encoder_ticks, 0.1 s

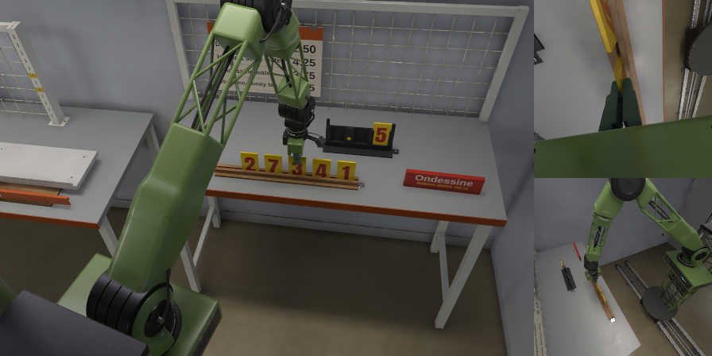R joints 6 51 111 0 18 -109, 807 -78 78, 0 0 -100, -97 -24 0, 4. Torso joints 816. Base. Camera -256 -492 1239, 61 31 -73, 40 -91 -5
2115,2628,3313,2046,2249,803,4,816,0,0,2048

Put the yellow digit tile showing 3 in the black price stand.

2115,2625,3314,2046,2252,803,0,816,0,0,2048
